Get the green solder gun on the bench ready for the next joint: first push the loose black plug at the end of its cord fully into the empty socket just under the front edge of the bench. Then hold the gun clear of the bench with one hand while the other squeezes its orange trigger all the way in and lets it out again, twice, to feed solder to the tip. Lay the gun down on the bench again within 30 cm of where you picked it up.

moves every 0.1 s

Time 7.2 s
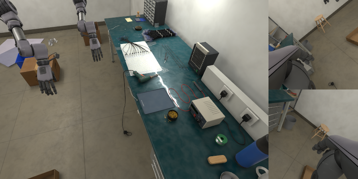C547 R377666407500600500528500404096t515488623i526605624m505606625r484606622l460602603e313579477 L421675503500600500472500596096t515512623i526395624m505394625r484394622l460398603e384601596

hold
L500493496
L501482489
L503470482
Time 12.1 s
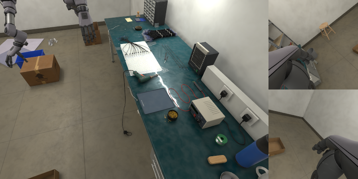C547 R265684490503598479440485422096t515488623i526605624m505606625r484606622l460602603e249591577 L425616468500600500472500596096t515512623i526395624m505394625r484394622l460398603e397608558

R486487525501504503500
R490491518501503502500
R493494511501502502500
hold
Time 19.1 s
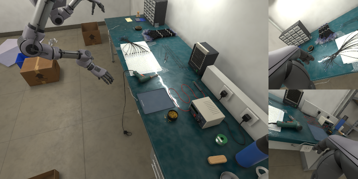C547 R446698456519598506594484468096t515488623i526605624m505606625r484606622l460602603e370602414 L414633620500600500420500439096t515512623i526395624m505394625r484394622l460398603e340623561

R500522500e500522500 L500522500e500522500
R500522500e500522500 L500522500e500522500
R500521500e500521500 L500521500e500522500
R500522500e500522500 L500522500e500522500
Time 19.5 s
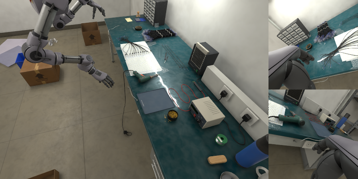C547 R446707456519598506594484468096t515488623i526605624m505606625r484606622l460602603e370611414 L414642620500600500420500439096t515512623i526395624m505394625r484394622l460398603e340633560

R500521500e500521499 L500520500e500522500
R500521500e500521500 L500521500e500521500
R500521500e500521500 L500522500e500522500
R500520500e500521500 L500521500e500521500
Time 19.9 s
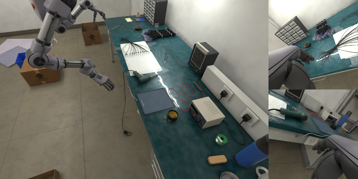C547 R446716456519598506594484468096t515488623i526605624m505606625r484606622l460602603e370620414 L414651620500600500420500439096t515512623i526395624m505394625r484394622l460398603e340641560

R500520500e500521499 L500520500e500521501
R500522500e500521500 L500521500e500521500
R500521500e500521500 L500521500e500521500
R500522500e500522500 L500523500e500522499
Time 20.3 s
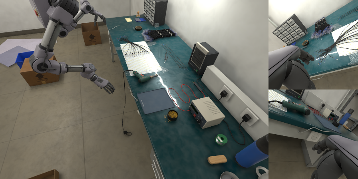C547 R446725456519598506594484468096t515488623i526605624m505606625r484606622l460602603e370629414 L414660620500600500420500439096t515512623i526395624m505394625r484394622l460398603e340650560

R500520500e499521499 L500520500e500521501
R500521500e500521500 L500521500e500522500
R500521500e500521500 L500520500e500521500
R500522500e500521500 L500521500e500521500
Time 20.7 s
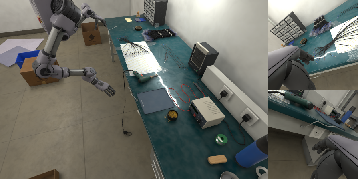C547 R446733456519598506594484468096t515488623i526605624m505606625r484606622l460602603e370638414 L414669620500600500420500439096t515512623i526395624m505394625r484394622l460398603e340659561

R500522500e500521500 L500522500e500521500
R500521500e500521500 L500521500e500522500
R500521500e500521500 L500522500e500522500
R500521500e500521500 L500521500e500521500
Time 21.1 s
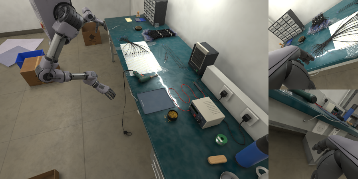C547 R446742456519598506593484468096t515488623i526605624m505606625r484606622l460602603e370647414 L414677620500600500420500439096t515512623i526395624m505394625r484394622l460398603e340668561

R500522500e500521500 L500522500e500521500
R500520500e500521500 L500520500e500521500
R500518500e499520499 L500518500e501521501
R500514500e498518497 L500514500e502521503
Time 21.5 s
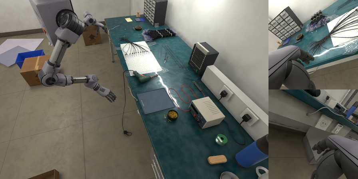C547 R446751456519598506593484468096t515488623i526605624m505606625r484606622l460602603e370655414 L414686620500600500420500439096t515512623i526395624m505394625r484394622l460398603e340677561

R500510500e499512498 L500509500e502514503
R500505500e500506499 L500505500e501506501
hold
hold
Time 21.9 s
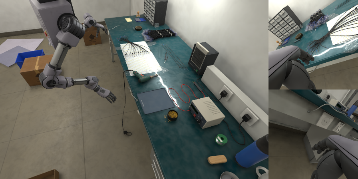C547 R446753456518598506594484468096t515488623i526605624m505606625r484606622l460602603e370658413 L414688620500600500420500439096t515512623i526395624m505394625r484394622l460398603e340681561

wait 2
R500501500 L500501500
R500504500e500504500 L500504500e500503500
R500507500e500507500 L500507500e500507500
R500510500e500511500 L500510500e500511500
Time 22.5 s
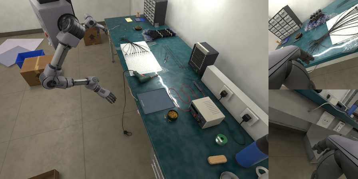C547 R446755456519598506594484468096t515488623i526605624m505606625r484606622l460602603e370660413 L414690620500600500420500439096t515512623i526395624m505394625r484394622l460398603e340682561

R500514500e500514500 L500513500e500514500
R500517500e500517500 L500517500e500517500
R500520500e500520500 L500520500e500520500
R500523500e500522500 L500524500e499522499
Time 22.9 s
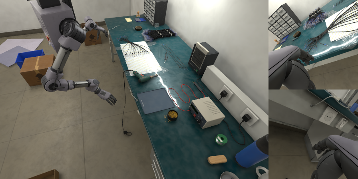C547 R446762456519598506594484468096t515488623i526605624m505606625r484606622l460602603e370667413 L414697620500600500420500439096t515512623i526395624m505394625r484394622l460398603e340689561

R500526500e501523502 L500526500e499522498
R500525500e501523502 L500525500e499521498
R500524500e501523501 L500524500e499522498
R500521500e500521500 L500522500e500522500
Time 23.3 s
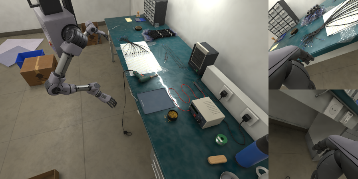C547 R446772456519598506594484468096t515488623i526605624m505606625r484606622l460602603e370676414 L414707620500600500420500439096t515512623i526395624m505394625r484394622l460398603e340698561

R500522500e500522500 L500522500e500522500
R500523500e500522500 L500522500e500522500
R500522500e500522500 L500522500e500522500
R500522500e500522500 L500523500e500522500
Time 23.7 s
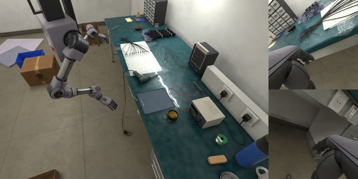C547 R446781456519598506594484468096t515488623i526605624m505606625r484606622l460602603e370686414 L414716620500600500420500439096t515512623i526395624m505394625r484394622l460398603e340707560

R499521500e500521500 L500522500e500522500
R500520500e499520499 L500519500e500521501
R500522500e500522500 L500521500e500522500
R500522500e500522500 L500521500e500522500
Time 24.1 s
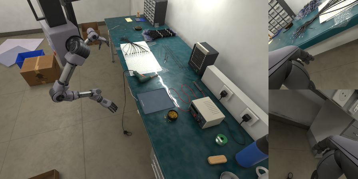C547 R446790456519598506594484468096t515488623i526605624m505606625r484606622l460602603e370695414 L414725620500600500420500439096t515512623i526395624m505394625r484394622l460398603e340716561

R500522500e500522500 L500523500e500522499
R500521500e500521500 L500522500e500522500
R500521500e500522500 L500522500e500522500
R500522500e500522500 L500521500e500521500
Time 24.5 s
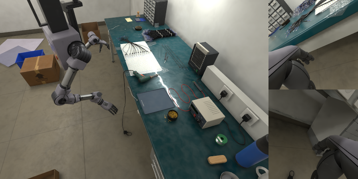C547 R446799456519598506593484468096t515488623i526605624m505606625r484606622l460602603e370704414 L414735620500600500420500439096t515512623i526395624m505394625r484394622l460398603e340725560

R500523500e500522500 L500522500e500522500
R500522500e500522500 L500522500e500522500
R500521500e500521499 L500521500e500522500
R500520500e500520499 L500520500e500521501
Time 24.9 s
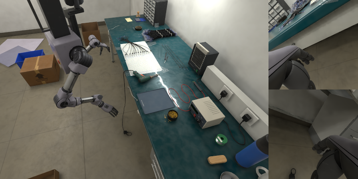C547 R446808456519598506594484468096t515488623i526605624m505606625r484606622l460602603e370713414 L414744620500600500420500439096t515512623i526395624m505394625r484394622l460398603e340734561

R500522500e500522500 L500522500e500521500
R500521500e500521500 L500521500e500521500
R500520500e500521500 L500521500e500521500
R500521500e500521500 L500521500e500521500
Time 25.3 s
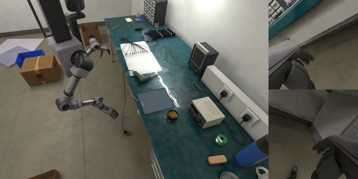C547 R446817456519598506593484468096t515488623i526605624m505606625r484606622l460602603e370721414 L414752620500600500420500439096t515512623i526395624m505394625r484394622l460398603e340743561

R500522500e500522500 L500522500e500522500
R500521500e500521500 L500521500e500521500
R500522500e500522500 L500522500e500522500
R500522500e500522500 L500521500e500522500
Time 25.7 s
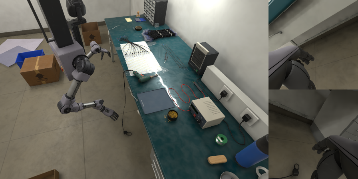C547 R446826456519598506594484468096t515488623i526605624m505606625r484606622l460602603e370731414 L414762620500600500420500439096t515512623i526395624m505394625r484394622l460398603e340752561

R500521500e500521499 L500521500e500522500
R500521500e500521500 L500522500e500522500
R500522500e500521500 L500522500e500521500
R500522500e500522500 L500522500e500522500
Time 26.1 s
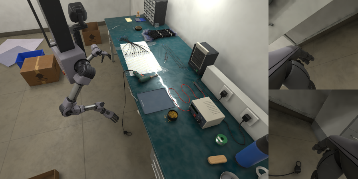C547 R446835456519598506594484468096t515488623i526605624m505606625r484606622l460602603e370740414 L414771620500600500420500439096t515512623i526395624m505394625r484394622l460398603e340761560

R500522500e500522500 L500522500e500522500
R500522500e500522500 L500522500e500522500
R500522500e500522500 L500522500e500522500
R500521500e500521499 L500521500e500522500
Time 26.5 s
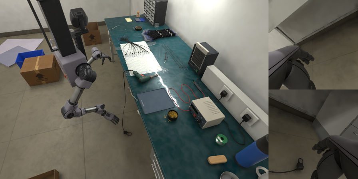C547 R446845456519598506594484468096t515488623i526605624m505606625r484606622l460602603e370749414 L414780620500600500420500439096t515512623i526395624m505394625r484394622l460398603e340770560

R500519500e499520499 L500519500e501521501
R500517500e499519498 L500516500e501521503
R500513500e499515498 L500512500e501517503
R500510500e499511499 L500510500e501512501
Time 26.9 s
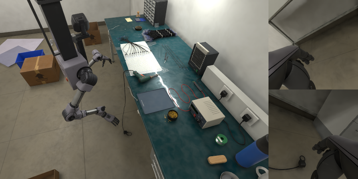C547 R446852456518598506593484468096t515488623i526605624m505606625r484606622l460602603e370757413 L414787620500600500420500439096t515512623i526395624m505394625r484394622l460398603e340779561

R500506500e500506499 L500506500e500507500
L500503500
hold
hold
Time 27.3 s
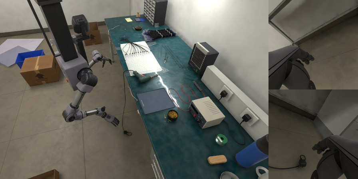C547 R446853456519598506594484468096t515488623i526605624m505606625r484606622l460602603e369758413 L414788620500600500420500439096t515512623i526395624m505394625r484394622l460398603e340780561

hold
Rr501492501l500499501
Rr503462496l504480506
Rr505437470l511449498
Rr504446450l512438471
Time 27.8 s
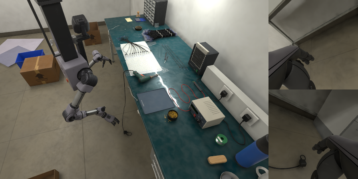C547 R446853456519598506594484468096t515488623i526605624m505606625r488553607l468565608e369758413 L414788620500600500420500439096t515512623i526395624m505394625r484394622l460398603e340780561

Rr502472453l508458452
Rr500495472l503485462
Rr500500491l500499483
Rr500501496l500500495
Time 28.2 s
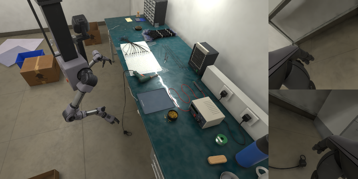C547 R446853456519598506593484468096t515488623i526605624m505606625r489540568l473536563e369758413 L414788620500600500420500439096t515512623i526395624m505394625r484394622l460398603e340780561

R503503499500503500500t500503501i500497501m500497500r500500498l500501496
R507507498501507501500t500507501i499493501m500493500
R512512497502512501500t500510501i499490501m500490500
R516516496503516502500t500511501i499490500m500489500
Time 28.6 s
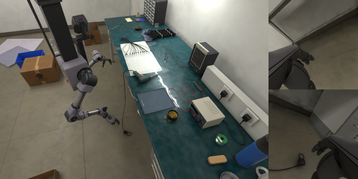C547 R449857455518598505589486457086t515496624i525596626m505598625r489540566l473538559e372761415 L414788620500600500420500439096t515512623i526395624m505394625r484394622l460398603e340780561

R519517496504518502500t500510500i499491500m500489500
R519517495504518502500t500510500i499490500m500489500
R519518495503519502500t500503500i500499500m500498500
R519518495503519502500t500516500i499492500m500492499r500501498l500500499
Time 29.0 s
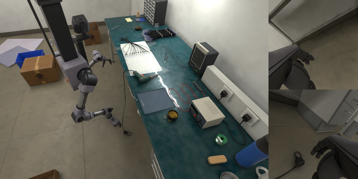C547 R457864453517598506574491434068t515505625i524588626m505588625r489540566l473538559e383769418 L414788620500600500420500439096t515512623i526395624m505394625r484394622l460398603e340780561

R519518495503518502500t500502500i500499500m500498500r500501500l500500501
R518518495503518502500t500503500i500497500m500496500l500500501
R518518495503518502500t500505499i500497500m500496500l500500501
R519518495503519502500t500499499i500498499m500499500r500499500
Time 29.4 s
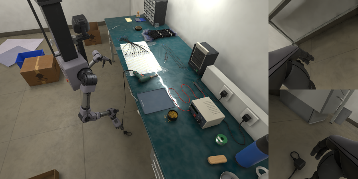C547 R465872451516598507555497416054t515513624i524583626m505583625r489541566l473538560e395775422 L414788620500600500420500439096t515512623i526395624m505394625r484394622l460398603e340780561

R518517495503518503500t500499500i500499500
R517516496503517502500
R515514496503514502500
R512512497502513502500
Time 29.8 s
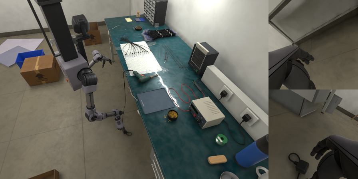C547 R471878450516599507536501407058t515510625i524584626m505584625r489540566l473538560e408778426 L414788620500600500420500439096t515512623i526395624m505394625r484394622l460398603e340781561

R509510497502510501500
R508508498502508501500
R505505498501505501500
R503502499
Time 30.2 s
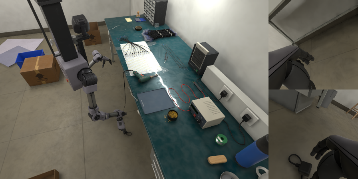C547 R474881449515599508524504403058t515510625i524584626m505584625r489540566l473538560e414779429 L414788620500600500420500439096t515512623i526395624m505394625r484394622l460398603e340780561

hold
hold
hold
hold
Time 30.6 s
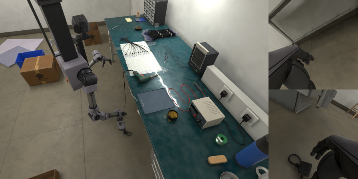C547 R474881449515599508524504403058t515510625i524584626m505584625r489540566l473538560e414779429 L414788620500600500420500439096t515512623i526395624m505394625r484394622l460398603e340780561

R503510495498501500500t500502500i500498500m500498500
R507520491496502501500t500506500m500497500l500500499
R508523494t500501500i500500499m500499500
R506522498t500503500i500499500m500498500
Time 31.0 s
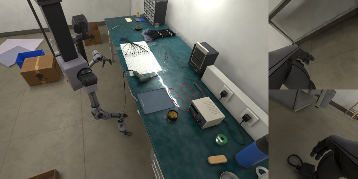C547 R477889446514599504522501403053t515513625i524582625m505582625r489540566l473538559e420781434 L414788620500600500420500439096t515512623i526395624m505394625r484394622l460398603e340781561

R503519500t500498500m500500501
R501515500t500499500i500499500m500499500
R500508500
hold
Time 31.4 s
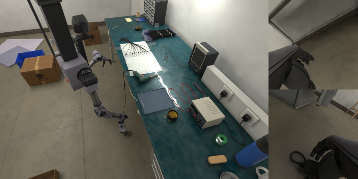C547 R477894446514599504522501403053t515513625i524581625m505581625r489540566l473538559e425781439 L414788620500600500420500439096t515512623i526395624m505394625r484394622l460398603e340781561

Rm500501500
Rm500501500
Rt500501500i500498500m500498500
Rt500505500i500495500m500495500
hold
Rt500505500i500495500m500495500
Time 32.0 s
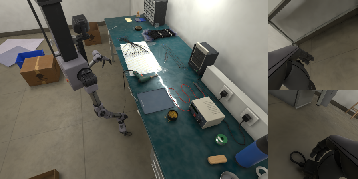C547 R477894446514599504522501403046t515516625i523577625m505577625r489540566l473538559e425781439 L414788620500600500420500439096t515512623i526395624m505394625r484394622l460398603e340780561

Rt500504500i500495500m500495500
Rt500504500i500495500m500495500
Rt500504500i500495500m500495500
Rt500504500i500495500m500495500
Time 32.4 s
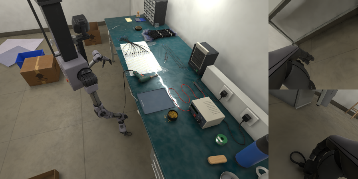C547 R477894446514599504522501403037t515520625i523572625m505572625r489540566l473538559e425781439 L414788620500600500420500439096t515512623i526395624m505394625r484394622l460398603e340780561

Rt500505500i500495500m500495500
Rt500500499i500495500m500501500
Rt501514497i500495499m500494498r500500499
Rt502529491i499488496m500488495r500500497l500500498
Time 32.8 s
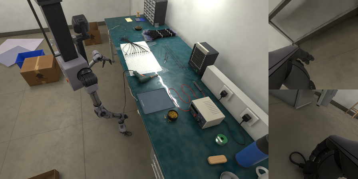C547 R477894446514599504522501403033t515521624i522569626m505570625r489540566l473538559e425781439 L414788620500600500420500439096t515512623i526395624m505394625r484394622l460398603e340780561

Rt504539485i499483494m500482493
Rt504537486i499482494r500500497l500500497
Rt505537486i498481494m500481492r500500497
Rl500500498
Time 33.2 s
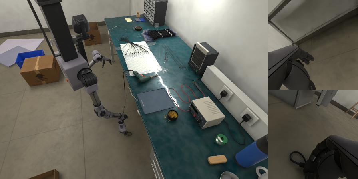C547 R477894446514599504522501403030t514524624i522569625m505569625r489540562l473538556e425781439 L414788620500600500420500439096t515512623i526395624m505394625r484394622l460398603e340780561

Rr500500497l500500498
R500498500500500499500
R498487499501500495500r500501497l500501498
R494473498502500491500
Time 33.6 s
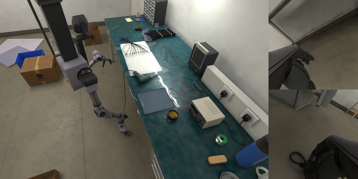C547 R478892446517598505522501403030t514524624i522569625m505569625r489540559l473538554e422781437 L414788620500600500420500439096t515512623i526395624m505394625r484394622l460398603e340780561

R491462496503500487500r500501498l500501498
R491458494504499484500
R495461495505499481500
R500467496505499481500r500502499l500501499
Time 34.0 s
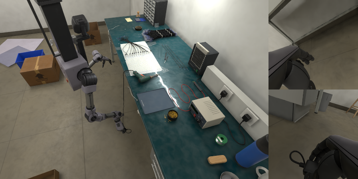C547 R475876444537592510523501403030t514524624i522569625m505569625r488541557l473539552e406777424 L413788620500600500420500439096t515512623i526395624m505394625r484394622l460398603e340780561

R502471497505500481500
R502472496505500481500
R501472495505500480500
R500472494505499481500
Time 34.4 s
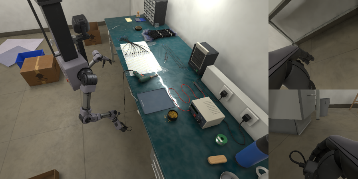C547 R477863443560578517524502403030t514524624i522569625m505569625r488543556l472540551e396773418 L414788620500600500420500439096t515512623i526395624m505394625r484394622l460398603e340780561

R500473495505499481500
R501474496505500481500
R502474496505500481500
R502473496505500481500
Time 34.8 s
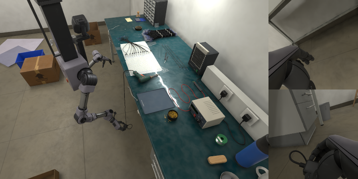C547 R478851441578558522526503403030t514524624i522569625m505569625r488543556l472540551e388770416 L414788620500600500420500439096t515512623i526395624m505394625r484394622l460398603e340780561

R501473495505500481500
R501473495505500481500
R501473495505499480500
R502474496505500481500
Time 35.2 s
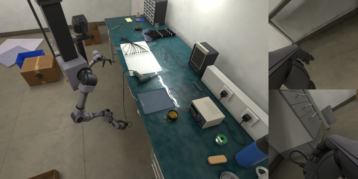C547 R479839440590534526527503404030t514524624i522569625m505569625r488543556l472540551e382768417 L414788620500600500420500439096t515512623i526395624m505394625r484394622l460398603e340780561

R503473496505500481500
R503473496505500481500
R503474496505500481500
R503473496505500481500
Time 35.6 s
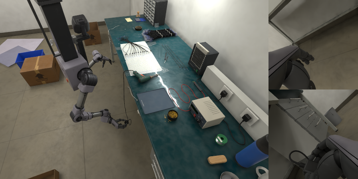C547 R480827438596507528528502404030t514524624i522569625m505569625r488543556l472540551e380768419 L414788620500600500420500439096t515512623i526395624m505394625r484394622l460398603e340780561

R503473496505500481500
R504474496505500481500
R504474496505500481500
R504474496505500481500
